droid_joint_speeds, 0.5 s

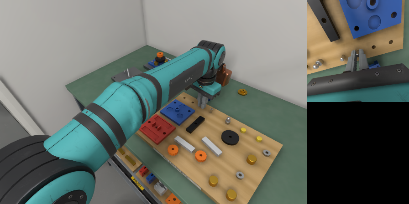R joints -16 17 83 0 80 14, 796 217 36, 0 0 -100, -5 100 0, 8. Camera 359 -126 560, 38 63 -68, 81 -58 -8

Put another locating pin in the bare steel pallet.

[-0.18, 0.01, -0.16, 0.00, 0.15, 0.18, 1.00]
